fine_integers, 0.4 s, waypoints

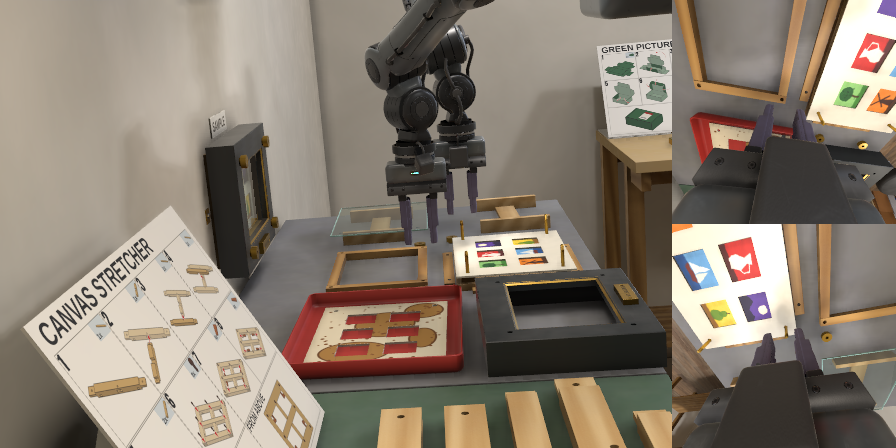R 333 27 970, 0 0 -100, 100 0 0, 30. L 405 225 969, 0 0 -100, -100 0 0, 30. Base. Camera 361 1790 1349, 11 -97 -22, -99 -9 -10
33271,2716,96991,22169,22258,49,3010,40492,22472,96909,22252,-22165,24,3011,0,0,0

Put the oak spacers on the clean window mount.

40353,7399,95826,22158,22270,44,3010,54936,17017,95798,22153,-22269,28,3011,0,-7,-2
